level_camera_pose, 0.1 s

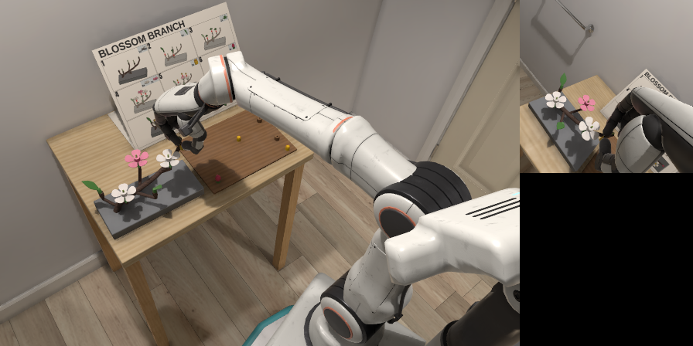R -149 796 703, 1 100 0, -81 1 59, 0, tips 24 50 155, 26 77 158, 9 63 93, -14 59 83, -30 58 76. Base. Camera 997, 3 79 62, 100 -4 0
R463699426501600500419501559000t500500500i500500500m500500500r500500500l500500500 B500500500

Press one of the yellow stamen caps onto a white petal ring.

R449702418t501505498i501495497m500500499l500501499
